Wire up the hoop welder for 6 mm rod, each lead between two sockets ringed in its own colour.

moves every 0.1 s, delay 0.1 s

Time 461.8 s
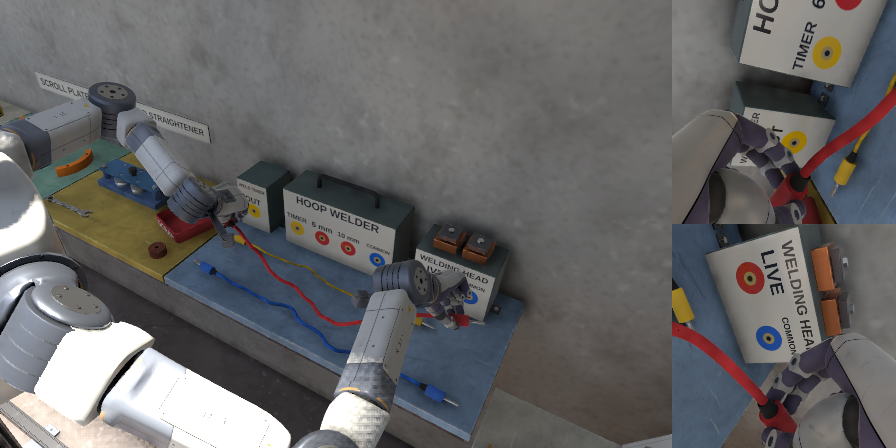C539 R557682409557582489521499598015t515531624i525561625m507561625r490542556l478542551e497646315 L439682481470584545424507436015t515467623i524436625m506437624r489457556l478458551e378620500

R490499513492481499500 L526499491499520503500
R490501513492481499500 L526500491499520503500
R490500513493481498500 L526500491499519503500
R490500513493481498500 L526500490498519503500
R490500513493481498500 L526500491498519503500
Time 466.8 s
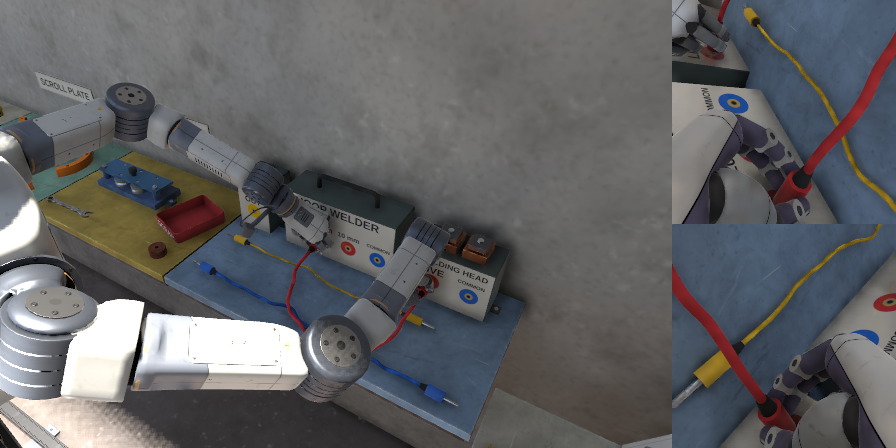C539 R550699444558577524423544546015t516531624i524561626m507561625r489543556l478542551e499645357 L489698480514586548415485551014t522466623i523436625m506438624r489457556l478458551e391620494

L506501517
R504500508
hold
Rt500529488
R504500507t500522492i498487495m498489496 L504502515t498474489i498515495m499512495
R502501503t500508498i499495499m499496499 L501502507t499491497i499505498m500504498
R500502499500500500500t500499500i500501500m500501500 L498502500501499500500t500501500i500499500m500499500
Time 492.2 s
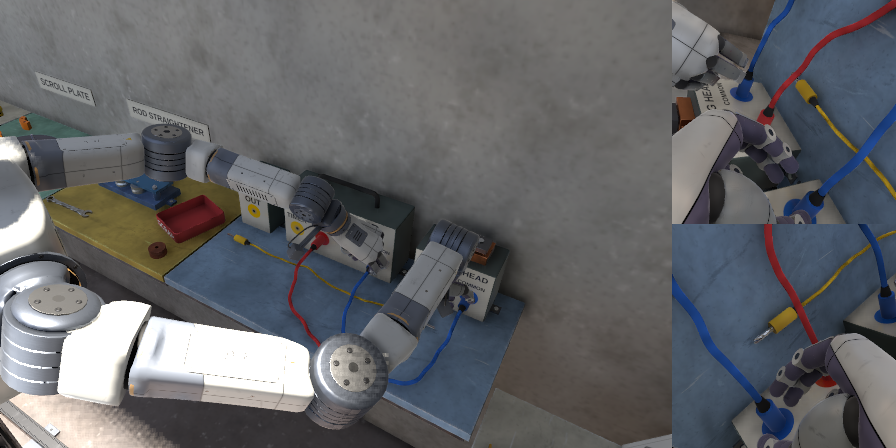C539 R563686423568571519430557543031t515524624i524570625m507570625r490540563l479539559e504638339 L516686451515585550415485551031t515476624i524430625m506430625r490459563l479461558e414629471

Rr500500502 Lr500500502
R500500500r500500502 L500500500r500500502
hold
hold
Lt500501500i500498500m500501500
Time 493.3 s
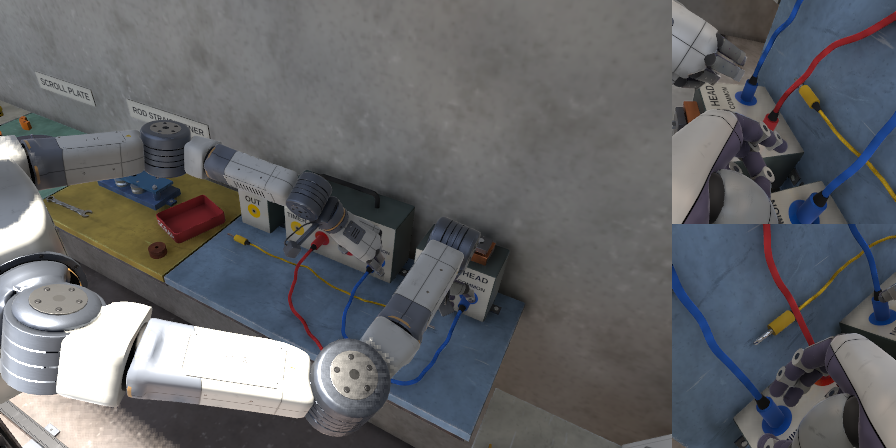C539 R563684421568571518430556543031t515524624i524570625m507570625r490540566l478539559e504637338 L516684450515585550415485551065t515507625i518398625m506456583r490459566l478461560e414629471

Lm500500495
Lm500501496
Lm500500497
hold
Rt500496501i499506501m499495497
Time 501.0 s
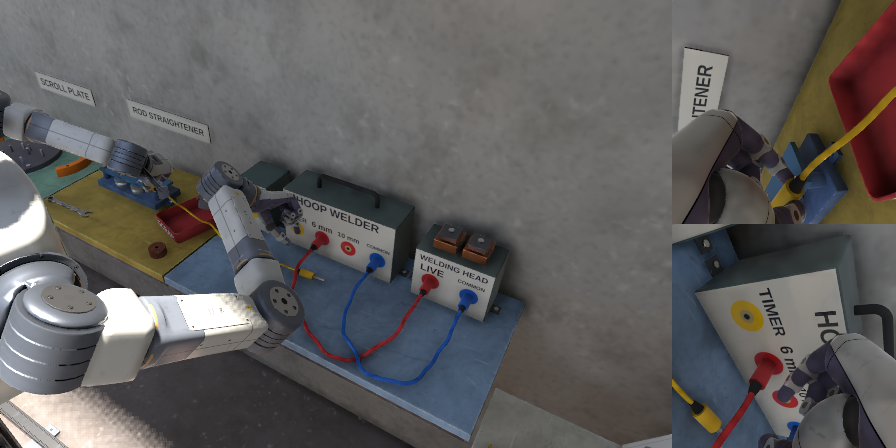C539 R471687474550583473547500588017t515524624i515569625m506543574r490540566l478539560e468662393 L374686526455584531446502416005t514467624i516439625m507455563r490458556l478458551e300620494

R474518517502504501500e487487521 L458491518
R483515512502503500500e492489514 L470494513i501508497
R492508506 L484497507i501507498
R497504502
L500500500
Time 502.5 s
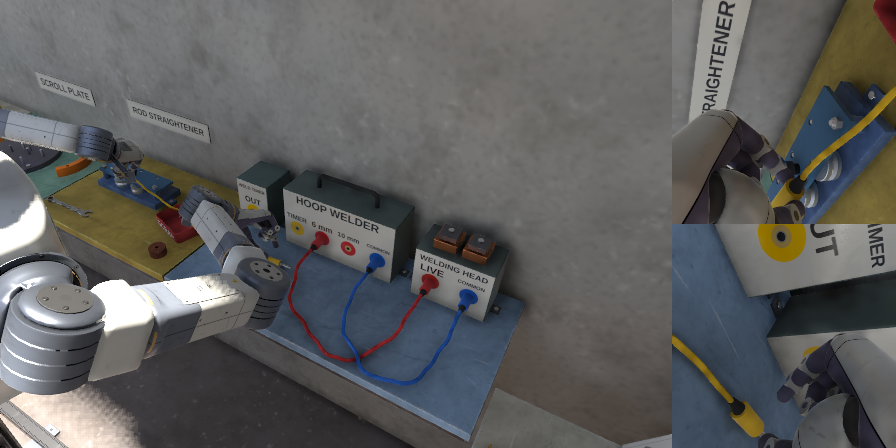C539 R460706480550583477543498590017t515524624i515569625m506543574r490540566l478539560e467657397 L358683533455584531446502416005t514467624i516439625m507455563r490458556l478458551e288615485

R500515499
R500510500
R500506500
hold
hold
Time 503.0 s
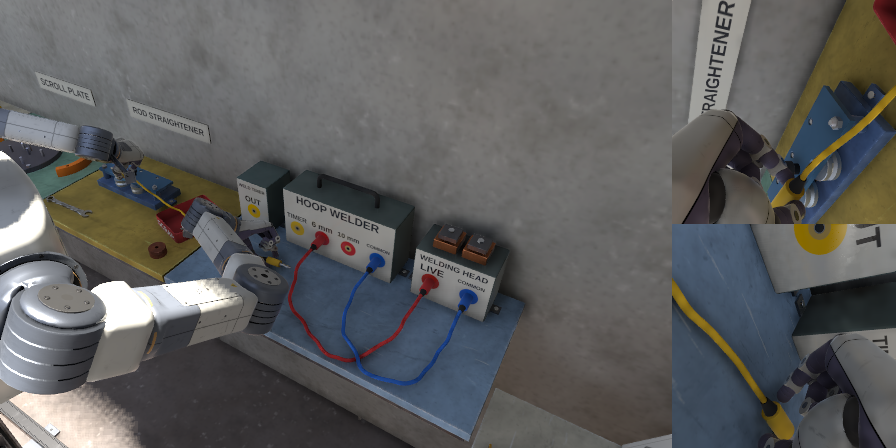C539 R459712480550584478542499591017t515524624i515569625m506543574r490540566l478539560e466659396 L358683533455584531446502416005t514467624i516439625m507455563r490458556l478458551e288615485

hold
Rt501506500i500495500
R500501500t500512500i500489500
Ri501489500
Rt501503499i500497499
Rt502508497i502491497m500500498r500500498l500500498
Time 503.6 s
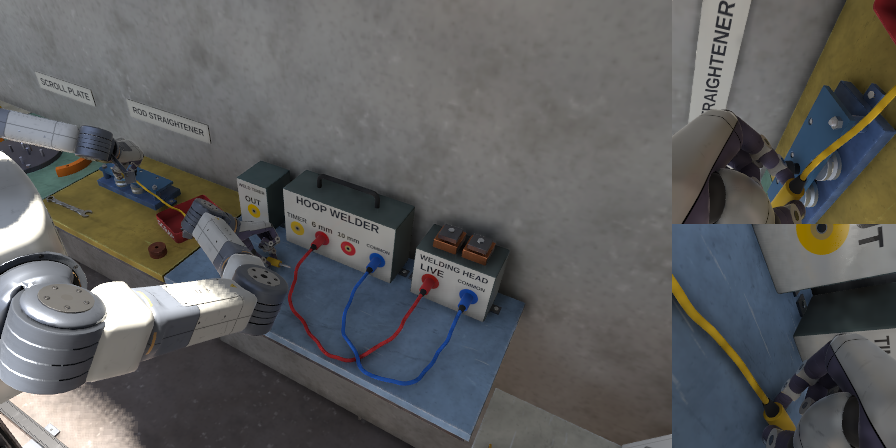C539 R459712480550584478542498591005t514532625i515562626m506543574r490540566l478539560e466659396 L358683533455584531446502416005t514467624i516439625m507455563r490458556l478458551e288615485

R500500500t503516494i503484493m500500497r500500497l501500497 L501500500
R500492500t502514496i502487496 L506500497500503500500
R500483500500499500500t501511497i501489497m500500497r500500497l501501497 L514500493499507501500
R500468500500497500500t501507498i501493498m500500497r500500497 L524499487499512501500
R501459499500496500500m500500497l501500498 L531499483499516502500
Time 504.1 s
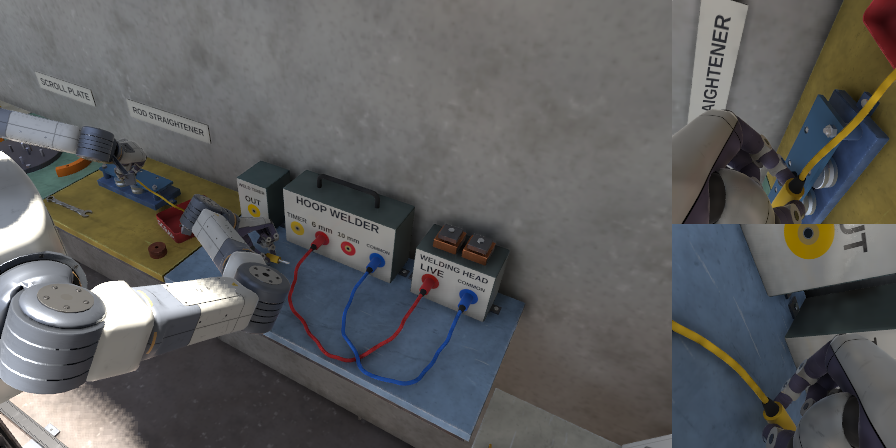C539 R459706480550584479541499591004t515533624i516561625m506544570r490540562l479540556e468657396 L363683530457583534439501420005t514467624i516439625m507455563r490458556l478458551e290616486

R501452499500494500500m500500497r500500497l500500498e518478501 L535499481499518502500
R501452499500491500500t501508498m500500497l500500498 L536499481499519502500
R501458499499486500500 L536499481499519502500
R501466498499482500500m500500497r500501497l500501498 L536499481499519502500
R503479497500480500500 L536499481498518502500
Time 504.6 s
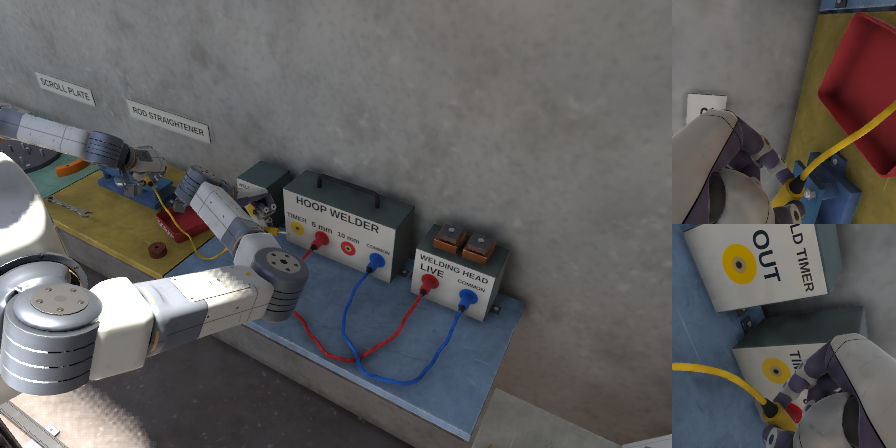C539 R460686480553584487526499597004t515532624i516561625m507544566r490540559l479540553e476649395 L379683522465583544419497441005t514467624i516439625m507455563r490458556l478458551e295618490

R503487497500480500500 L536499481498518501500
R503495497500480500500m500501498r499501499l500501499 L536499481499518501500e520503512
R503498497500480500500 L536498482499518502500e523501513
R503500496500480500500 L535498482499518502500
R503500497499480500500t502509497i501492497r500502499 L535499481498519502500
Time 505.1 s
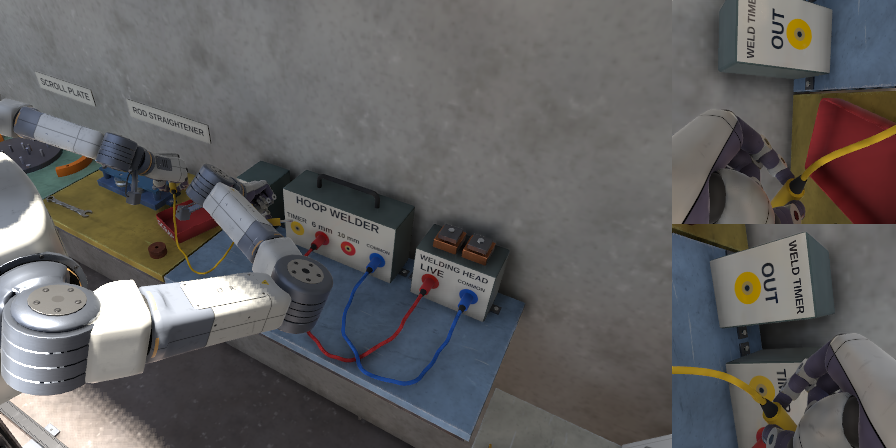C539 R461681479554583508488499599005t515532624i516561625m507545563r490541557l478542551e487645384 L399682512479583552404493472005t514467624i516439625m507455563r490458556l478458551e307620498

R504500497499480500500t502511497i501490497e516492480 L535499481498519502500
R504500497500480501500t502509498i501492498e516490480 L536499482499518502500
R504500497500480501500t501511497i501490497 L536499482499518501500
R504500497500480501500t502513496i502487496 L535499482499518501500
R504501497500480500500t502515495i502485494 L535499483499519502500
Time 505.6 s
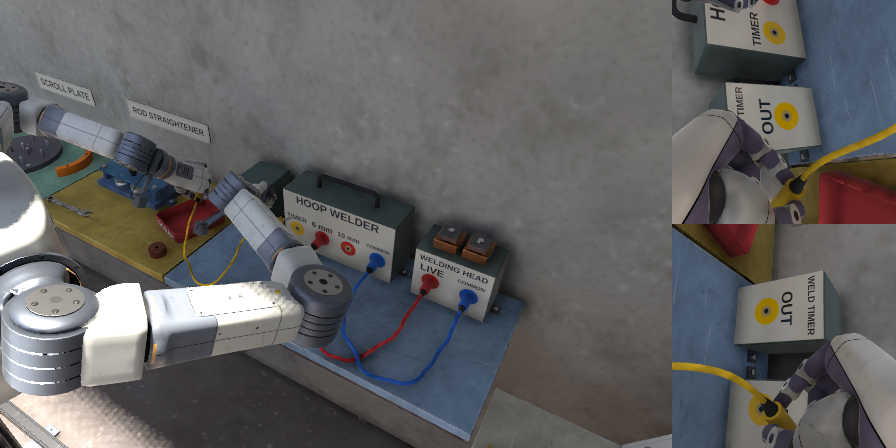C539 R463681478548584525454500589004t515533624i516561625m507545563r490543556l478542551e494641375 L418682503493583555401489504005t514467624i516439625m507455563r490458556l478458551e320622503

R504502498500480500500t503517494i503483493 L534502484499519502500
R504506499500480500500t503519493i503482493 L532507487498518502500t502492498i501509497
R505511501499480501500 L528514491498518501500t502490497i501511496
R506519503499480501500 L523521496499517501500t503487496i502513495e519502503
R507526505500480500500 L518527501499516501500t502485496i502515495
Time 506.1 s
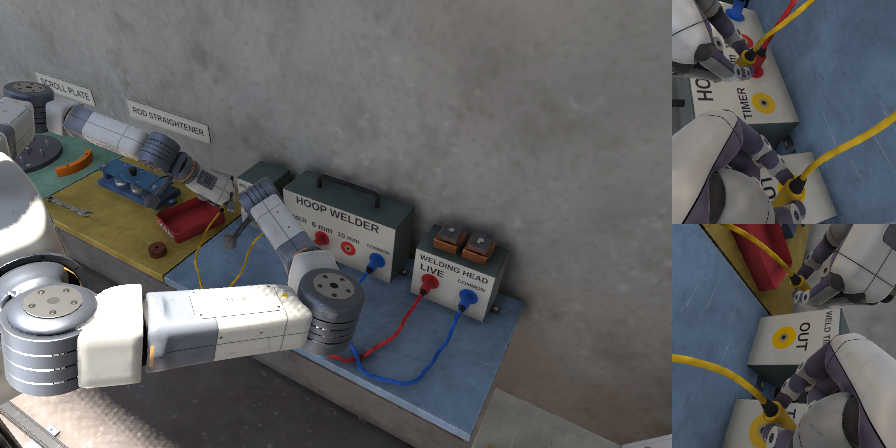C539 R464684478538584538429500571004t515534624i516560625m507545563r490543556l478542551e498637370 L432685497506584553406487532005t514467624i516440625m507455563r490458556l478458551e330623505

R507530506500483500500 L512528504499513501500t502483495i503516494
R506530507500487500500 L508527505499510501500t502481493i503518493
R504524506500492500500t502515495i502485495 L504522505499507501500t502484495i503515494
R503517504500495500500t501509497i501491497m500500499 L502516504500505500500t501491497i501509497r500499499
R501508502t501507498i501493498 L500508502t501494498i501508498
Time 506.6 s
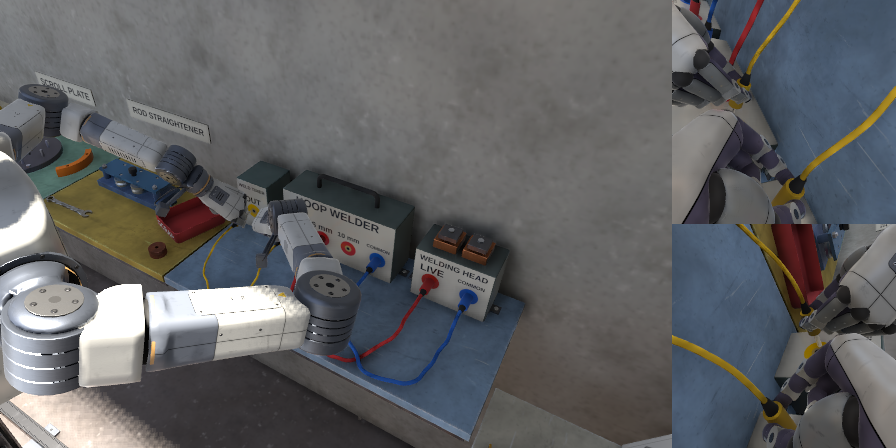C539 R467697481529584546415500553004t515534624i516561625m507545563r490543556l478542551e497639371 L438698499514585550414485549004t515467624i516440625m507455563r490458556l478458551e336625506

hold
R500500500 Li501508498
Lt501492498
hold
R501500501499501501500 L501500501499500501500
R501501504497502502500 L502499503498500502500
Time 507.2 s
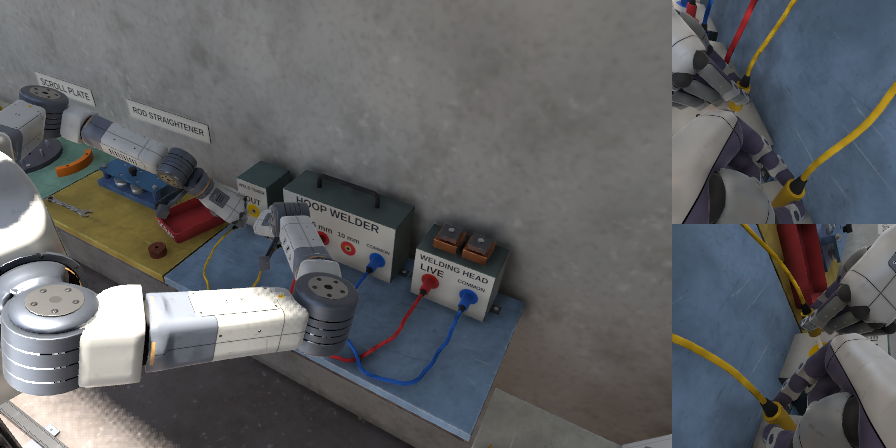C539 R467699482528584546415500552005t515533624i516561625m507545562r490543556l478542551e496641372 L437699500515585550415485550005t514468624i516440625m507455563r490457555l478458551e336626506

R502501506496503502500 L503499505498500502500
R503501506 L503499505
R503500505 L503500505
R503500504 L503500504
R503499504 L503500504
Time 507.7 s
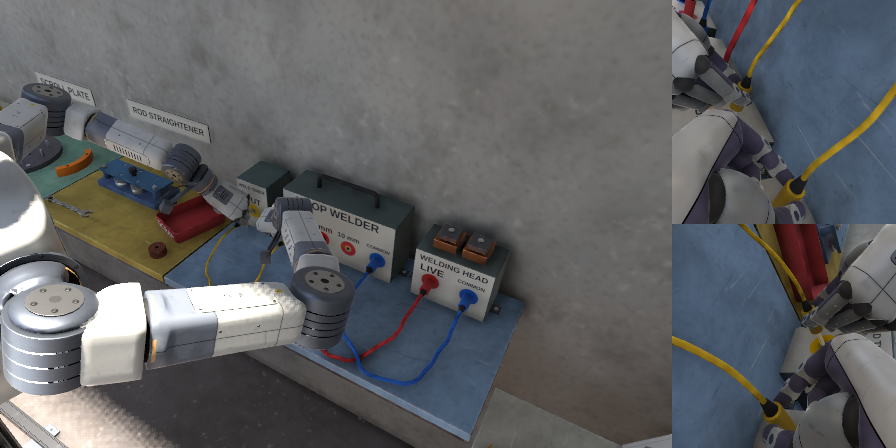C539 R469699484527586542416500554005t515533624i516561625m507545562r490543556l478542551e494640375 L439699502513586549415485550005t514468624i516440625m507455563r490457555l478458551e338625506

R502500504 L503500503
R501500503 L502500503
hold
hold
R500500500
hold
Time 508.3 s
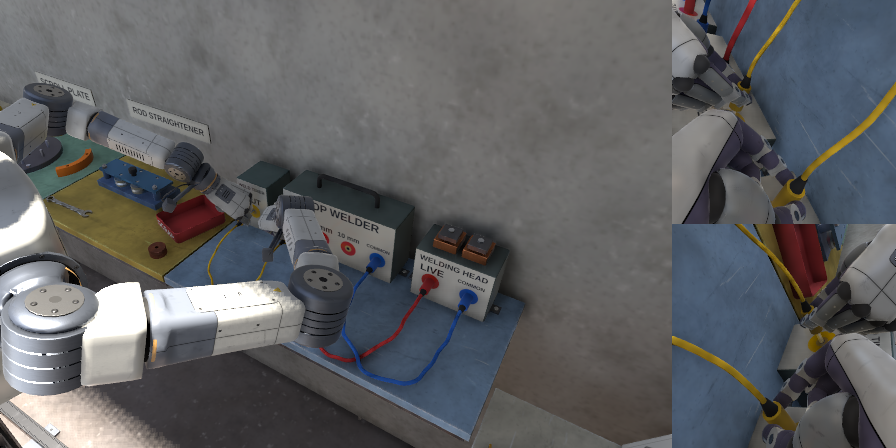C539 R469699485527586542416500554005t515533624i516561625m507545562r490543556l478542551e494641376 L440699503513586549415485550005t515468624i516440625m507455563r490457555l478458551e338625506

Rt502510497i501491497m500500501 L500500501t501490498i502510497
R502500503t502515495i502485495 L502500503t501485495i502515494r500500501
R504500506t502516495 L503499506t502484495i503515494
R505500507i502484495 L505499507t502483495i503517494
R506500507t502516495 L505500509t501481493i503518493
R507499508t501520493i503480492 L505500511t500477491i503521491r500500499
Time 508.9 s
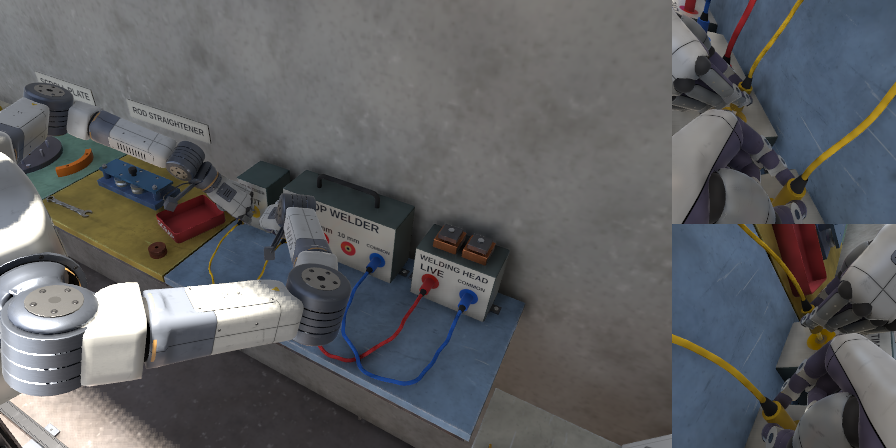C539 R470699487527587542416500554004t516533624i516561625m507545563r490543556l478542551e493641377 L440699504513587548415485550004t516467624i516440624m507455563r490457556l478458551e339624506

R508499510t502524491i504477490 L505501512t500474490i504525489
R506500507t503527489i505474488 L504501509t502470487i506528486
Rt503531486i505471485 Lt502467485i506531484
Rt502534483i503468482 Lt502464482i506534481
Rt503535482i506466481
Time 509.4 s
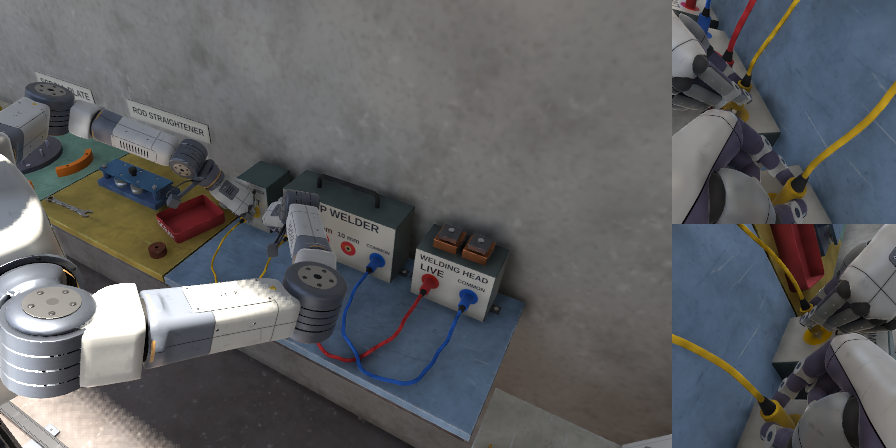C539 R471699489527587542416500554003t517534624i517560625m507545563r490543556l478542551e492642379 L441699506513587548415485550003t516467624i516440624m507455563r490457556l478458551e340624506

hold
R503501503t501519493i503482493e501496500 L502501505t500481493i502519492
R501502501t500499500i501500500 L500501501t500501500i500501500
R500502499t500498500i500502500 L500501499t500502500i500498500
Rt500496500i499504500 Lt501504500i501496500
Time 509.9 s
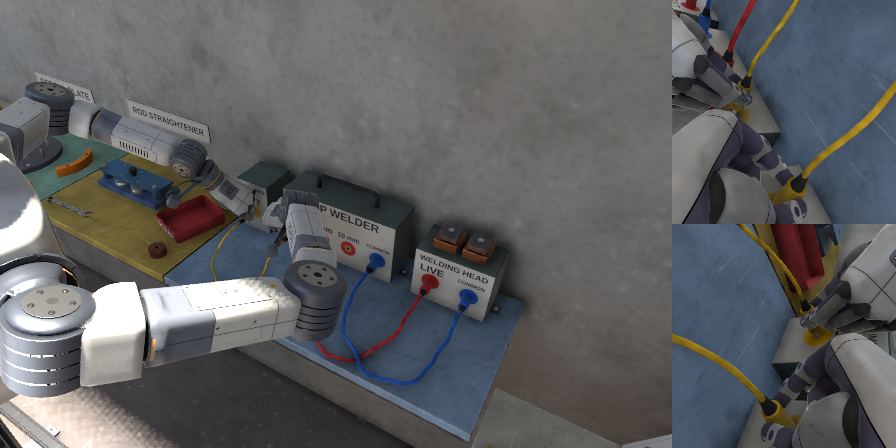C539 R471699489527586542416500554005t516532624i517561625m507545563r490543556l478542551e492641379 L441699506513586548415485550005t516468624i516440625m507455563r490457556l478458551e340624506

R499500498t500497500 L498501497501500499500t500503500
R497500496501499499500 L495501494502501498500
R496500494502498499500t500498500m500499503r500498502l500499501 L493501491503501498500t500502500i500499500m500501503r500501502l500501501
R495501492502498499500t499498500i499501500m500499507r500499504l501497503 L493500490504501498500t499502500i499498500m500501506r500503503l501503503
R496501492502498499500i499502500m500498507r500497504l500498505 L495500491504501498500i499498501m500500507r500502506l501502505
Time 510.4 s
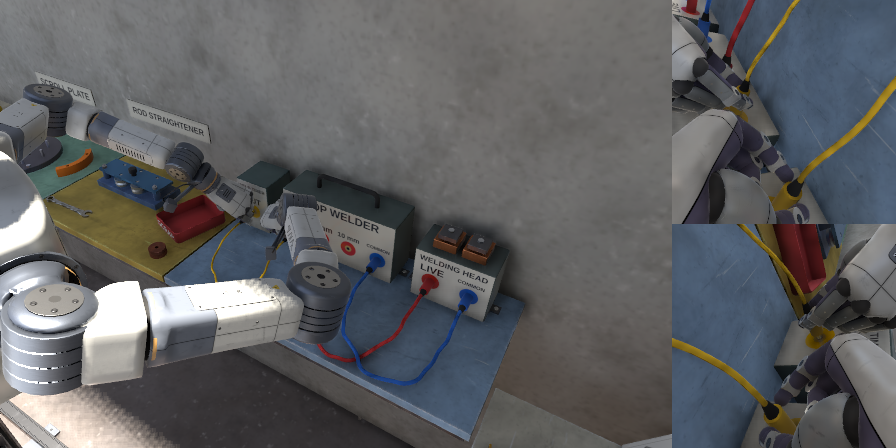C539 R470699487527585544415500553010t516529624i517565625m507544565r490542557l478541552e494641376 L440699504516585551415485551011t516472624i517436625m507456564r490458557l478459551e337626506

R496501492502498498500m500500506r500499506l500499503 L497500496m500500506r500501504
R497500494502499499500i499501500m500500505r500499503l500500502 Lm500500502r500500503l500500503
Rm500500502r500500502l501500502 L500500500i499500500m500500502r500500502l500499503
Rm500500502r500500502 Lm500500502r500500502l500500504
Lr500500502l500500502
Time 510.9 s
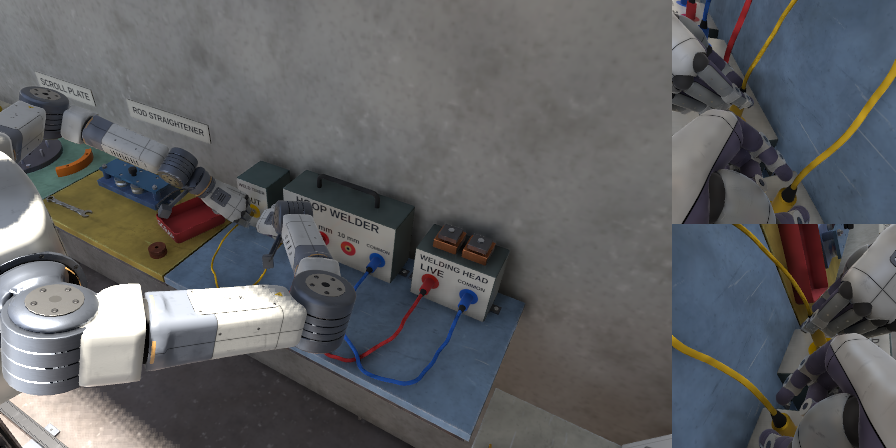C539 R469699484528584547414500551012t515528624i515567625m507543573r490540563l479539556e495641373 L439699502517583553415485551013t515473624i515434626m507456571r490460562l478461557e336626506

Rr500500502l500500502 Lm499500502r500500502l500500501
Rt499503500i500496500m499500501r500500502l500500503 Lt500496500i501506500m499500502r500500503l501500501
Rl500500502
Rt500503500i500496500
Rt500503500i500495500 Lt499497500i500506500m500500501
